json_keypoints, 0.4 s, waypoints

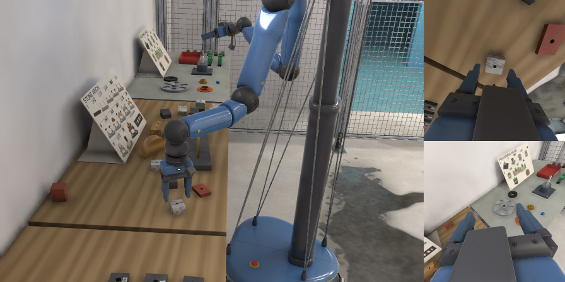R 508 -392 367, 86 -34 -37, -37 -93 0, 94. L 282 628 62, 0 0 -100, -77 -64 0, 62. Base. Camera -150 1674 796, 26 -86 -43, -95 -31 3
{"right": {"points": [404.3, -350.6, 412.0, 528.8, -338.9, 367.3, 486.5, -444.7, 366.9]}, "left": {"points": [281.9, 628.4, 182.5, 250.0, 602.2, 62.6, 313.1, 654.5, 62.4]}, "base": [0.0, 0.0, 0.000]}

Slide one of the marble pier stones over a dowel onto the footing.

{"right": {"points": [404.3, -350.5, 412.0, 528.9, -338.8, 367.3, 486.5, -444.6, 366.9]}, "left": {"points": [280.8, 625.9, 144.4, 249.0, 600.8, 24.2, 312.6, 652.5, 24.5]}, "base": [0.0, 0.2, 0.000]}
